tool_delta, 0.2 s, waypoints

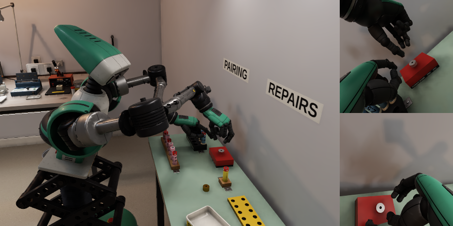R 197 494 909, 4 100 1, 89 -3 -46, 27, tips 15 27 123, 23 69 125, 6 69 125, -10 40 65, -21 39 59. L 111 537 970, 39 92 -2, -92 39 3, 0, tips 33 -78 95, 29 -110 121, 5 -40 64, -10 -38 59, -22 -38 54. Base. Camera 1402, 0 39 92, 100 1 0

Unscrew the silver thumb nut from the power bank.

R503501503502495504509t499494501i500503501m500503501r500500501l500500501 L505500503500498495500t500500500i500500500m500499500r500500500l500500500 B500500500
